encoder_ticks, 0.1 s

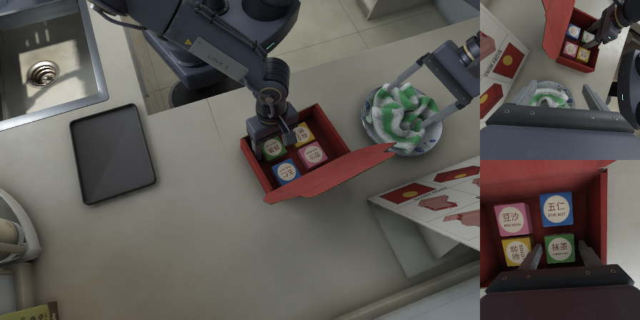R joints 14 27 27 110 -52 49 57, 474 -196 24, 22 -5 -97, -21 -98 0, 73. L joints -10 60 12 25 1 101 -69, 618 38 181, -15 -49 -86, -98 0 17, 92. Torso joints 394. Base. Camera 659 -453 748, -27 22 -94, 63 78 0
2207,2360,2358,3296,1452,2600,2694,73,1936,2730,2179,2337,2064,3195,1260,92,394,0,0,2048

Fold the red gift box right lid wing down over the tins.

2232,2323,2410,3270,1499,2660,2645,73,1936,2729,2180,2340,2064,3193,1260,92,394,0,0,2048
